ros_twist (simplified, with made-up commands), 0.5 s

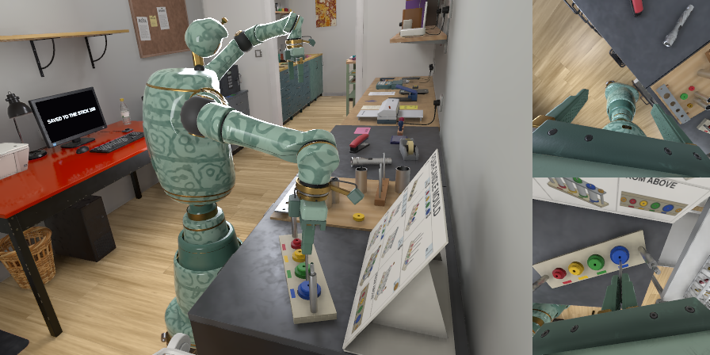R 199 -750 137, -13 3 -99, -24 -97 0, 5. L 473 110 368, 0 0 -100, 0 -100 0, 110. Base. Camera -3 -1360 569, 19 90 -38, 97 -24 -8

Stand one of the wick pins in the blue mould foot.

right_twist: {linear: {x: -0.002, y: -0.001, z: -0.007}, angular: {x: 0.00, y: 0.00, z: 0.00}}
right_gripper: {position: 0.000}
left_twist: {linear: {x: 0.000, y: 0.000, z: 0.000}, angular: {x: 0.00, y: 0.00, z: 0.00}}
left_gripper: {position: 0.110}
cmd_vel: {linear: {x: 0.000, y: 0.000}, angular: {z: 0.000}}
